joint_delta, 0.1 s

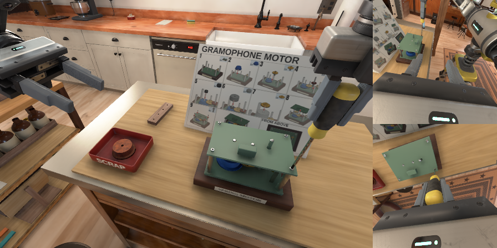R joints 114 36 -89 102 -69 100 -110, 404 -123 288, 2 0 -100, -3 -100 0, 29. L joints 105 98 -92 114 159 -80 107, 302 266 314, -1 -94 -35, -100 1 0, 59. Torso joints 490. Base. Head 18 41. Camera 120 26 462, 72 24 -66, 31 -95 0

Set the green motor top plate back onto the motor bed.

R520496468500511484768490 L500499500499500500500500 B500500500
